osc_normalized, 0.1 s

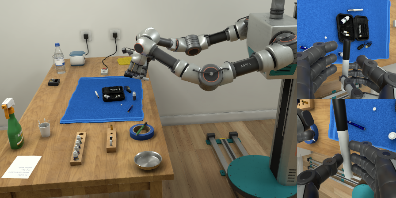R 730 -4 167, 19 53 -83, 20 -84 -50, 9, tips 0 -14 144, 23 12 147, 0 13 146, -23 14 146. L 780 38 224, 43 -46 -78, -5 -87 49, 32, tips 0 26 145, 23 -24 147, 0 -24 147, -23 -23 146. Base. Camera 690 1633 769, 0 -91 -41, -100 1 -3

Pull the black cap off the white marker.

[0.000, 0.000, 0.000, 0.000, 0.000, 0.000, 1.00, 0.000, 0.000, 0.000, 0.000, 0.000, 0.000, 0.000, 0.000, 0.000, 0.000, 0.000, 0.000, 0.028, -0.034, -0.065, 0.000, 0.000, 0.000, 0.48, 0.000, 0.000, 0.000, 0.000, 0.000, 0.000, 0.000, 0.000, 0.000, 0.000, 0.000, 0.000, 0.000, 0.000, 0.000]
